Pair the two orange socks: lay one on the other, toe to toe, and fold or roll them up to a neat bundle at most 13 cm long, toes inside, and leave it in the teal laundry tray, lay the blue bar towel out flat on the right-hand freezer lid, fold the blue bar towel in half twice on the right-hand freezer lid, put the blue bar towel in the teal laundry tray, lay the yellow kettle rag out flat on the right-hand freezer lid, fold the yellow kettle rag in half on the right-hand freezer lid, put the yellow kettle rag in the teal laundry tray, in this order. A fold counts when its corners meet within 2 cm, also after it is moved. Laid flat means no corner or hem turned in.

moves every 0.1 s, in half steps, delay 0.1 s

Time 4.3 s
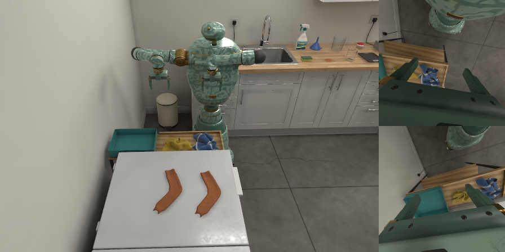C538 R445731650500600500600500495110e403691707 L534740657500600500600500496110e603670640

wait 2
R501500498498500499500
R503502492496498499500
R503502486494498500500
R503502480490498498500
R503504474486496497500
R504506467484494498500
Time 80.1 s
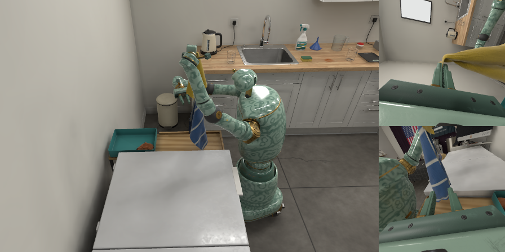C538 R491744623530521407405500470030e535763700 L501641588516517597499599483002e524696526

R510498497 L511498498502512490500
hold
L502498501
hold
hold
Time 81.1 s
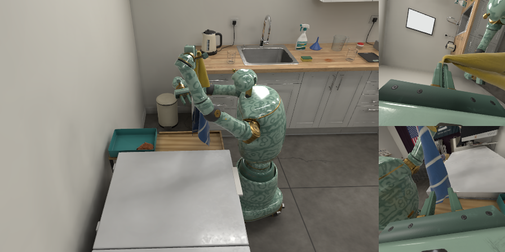C538 R492744623532521408405500467030e535763700 L503641588524514596505599484002e524696527

hold
hold
hold
hold
hold
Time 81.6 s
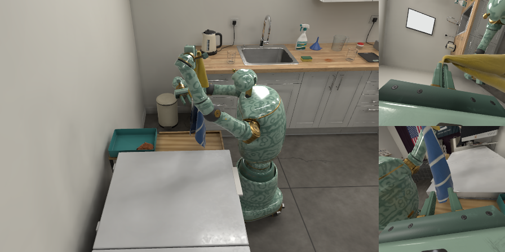C538 R492744623532521408405500467030e535763700 L503641588524514596505599484002e524696527

hold
hold
hold
hold
hold
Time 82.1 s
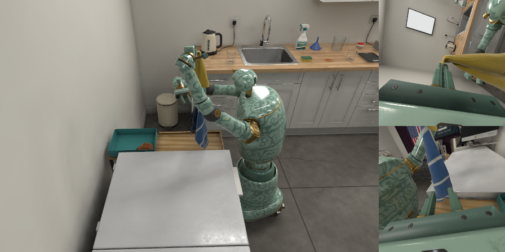C538 R492744623532521408405500467030e535763700 L503641588524514596505599484002e524696527

hold
hold
hold
hold
hold
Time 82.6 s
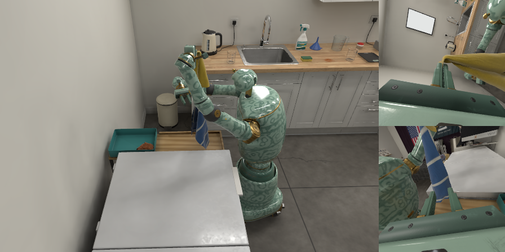C538 R492744623532521408405500467030e535763700 L503641588524514596505599484002e524696527

hold
hold
hold
hold
hold
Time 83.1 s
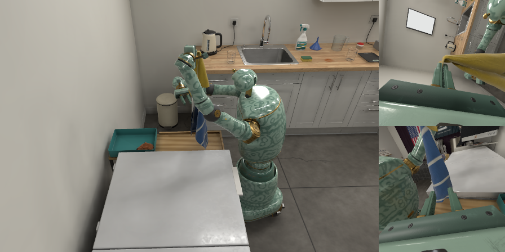C538 R492744623532521408405500467030e535763700 L503641588524514596505599484002e524696527

hold
L503498499501498498500
R497498501500504500500 L496498499499488487500
R491498501500510500500 L492498499494480475500
R489498500500514500500 L490498498495474468500
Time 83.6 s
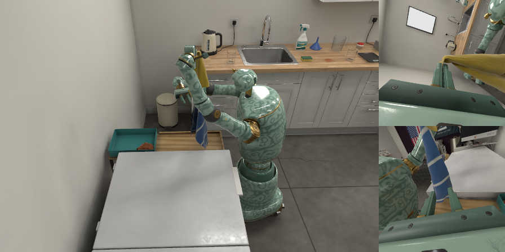C538 R491744623530521407405500469030e535763701 L502641588520514597512598484002e524697525

R490498503500514500500 L489498500495470466500
R489500502500516500500 L487500500497468463500
R487500501500516500500 L485500499498466459500
R487498501500516500500 L484500498501462458500
R486498503500518500500 L484498498504460455500
